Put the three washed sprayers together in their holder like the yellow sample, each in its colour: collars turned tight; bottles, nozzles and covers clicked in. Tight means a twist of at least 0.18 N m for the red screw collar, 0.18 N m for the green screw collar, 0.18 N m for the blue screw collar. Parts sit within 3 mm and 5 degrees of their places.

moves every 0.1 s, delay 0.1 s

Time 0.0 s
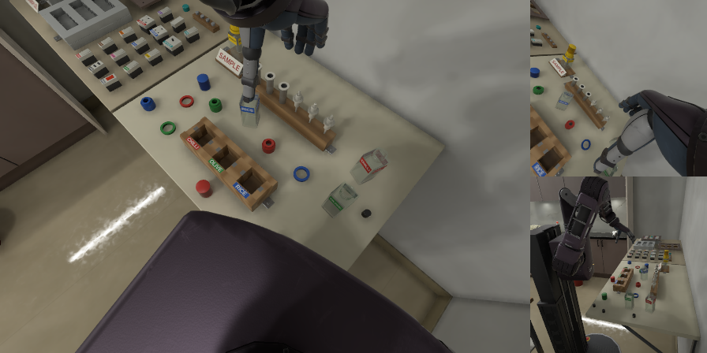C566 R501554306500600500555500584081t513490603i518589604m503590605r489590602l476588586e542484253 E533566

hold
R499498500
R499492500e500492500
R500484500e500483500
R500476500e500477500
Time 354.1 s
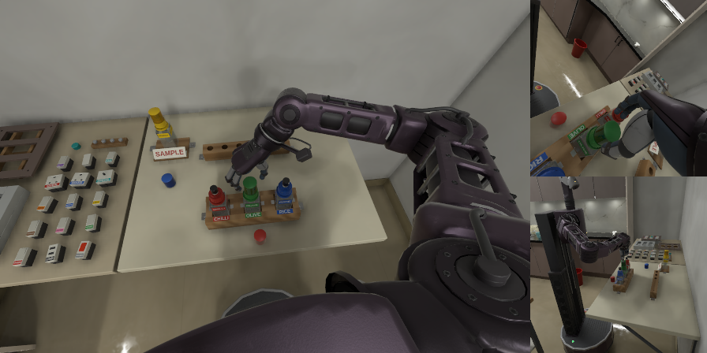C557 R490621319500600501408500461050t512508604i520570605m505571605r492534554l482532550e574578311 E481558

R509530463500503499500r500499501
R507541468500503499500
R505546474500503500500
R504549480499503500500
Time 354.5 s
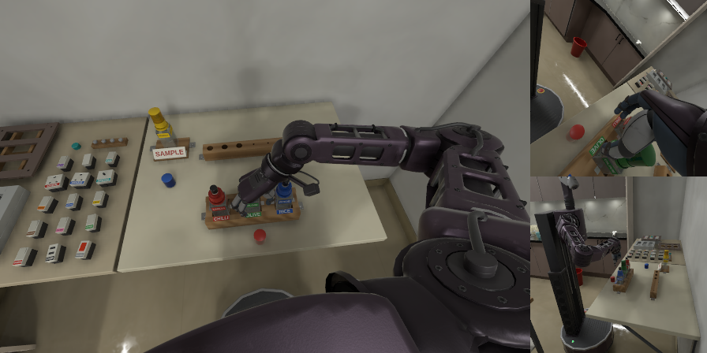C557 R493631306500600501406501465050t512508604i520570605m505571605r492534555l482532550e579582305 E481558

R503549487500503500500
R501544493500502500500
R500536497
R499522499
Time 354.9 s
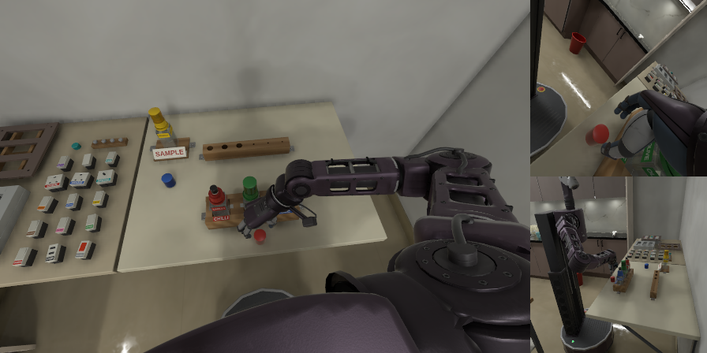C557 R495652300500600500405500469050t512508604i520570605m505571605r492533555l482532550e579592300 E481558

hold
hold
hold
hold
R500506500t500505500i500495500m500495500
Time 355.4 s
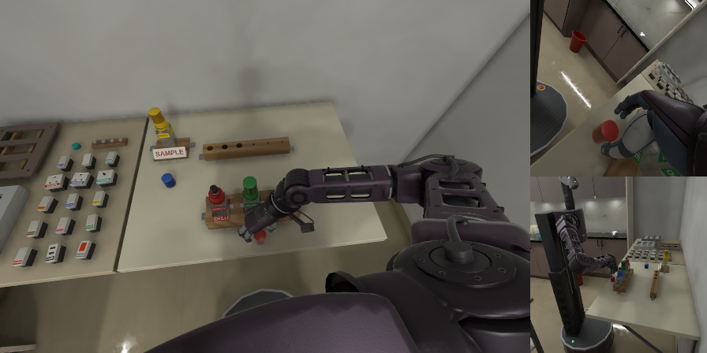C557 R495656300500600500405500469050t512508604i520570605m505571605r492533555l482532550e578593299 E481558

R500512500
R499513499t500505500i500495500
R499510499t500504500i500495500m500495500
R499506499t500504500i500495500
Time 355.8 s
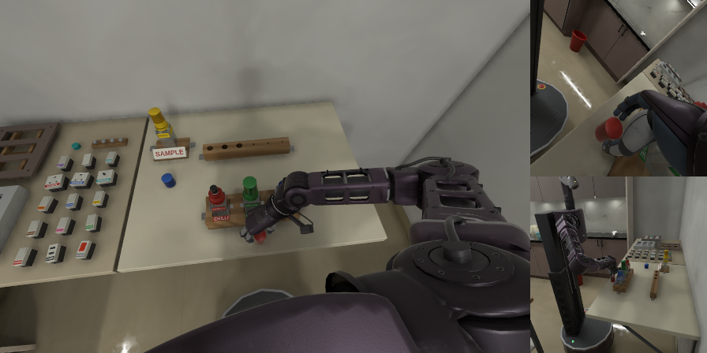C557 R495659300500600500405500469041t512512605i520566605m505566605r492533555l482532550e578594299 E481558

Rt500504500i500495500m500496500e499498502
Rt500504500i500495500m500496500
Rt500504500i500495500m500496500
Rt500504500i500495500m500496500
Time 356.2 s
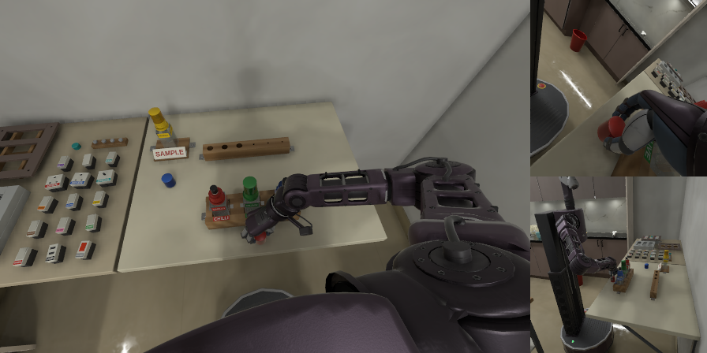C557 R495661300500600500405500469032t512517605i520560605m505562605r492533555l482532550e577594299 E481558

Rt500501500i500499500m501500500
Rt501511498i499495499m500496499r500500499l500501499
Rt502521494i499491497m500492497r500500497l500500498
Rt503528491i498486496m499488496l501500498
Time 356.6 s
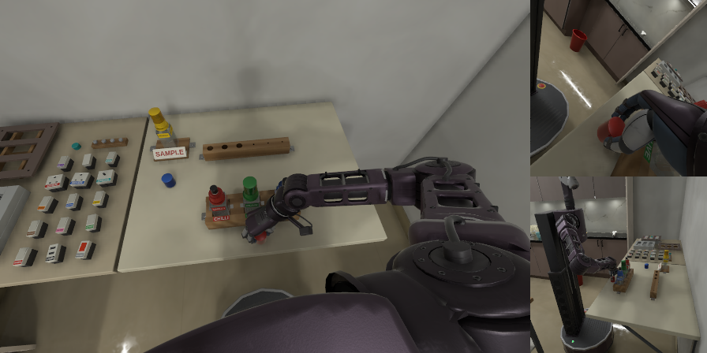C557 R495661300500600500405500469029t512518605i520558606m505560605r492533555l482533549e577594299 E481558

R499493499500499500500l501500498
R499480500500497500500i498485495m500486495r500500498l501501498
R496466502500494500500r500500498
R492456505500491500500r500500498l500500498
